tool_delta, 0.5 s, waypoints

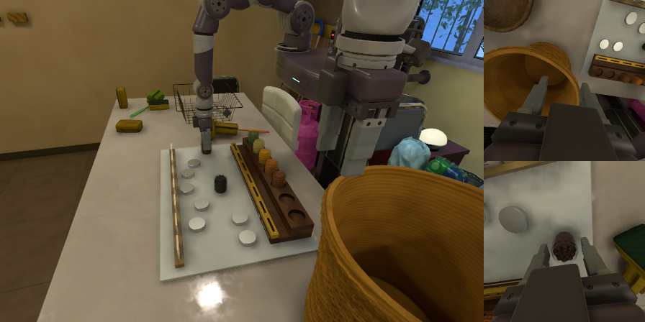R -129 526 954, 0 100 0, -24 0 97, 59. L 143 189 323, 0 100 0, -24 0 97, 59. Base. Camera 582, 2 54 84, 100 -3 0

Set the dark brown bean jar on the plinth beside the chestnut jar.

R499500508500500500500 L499500500 B500500500
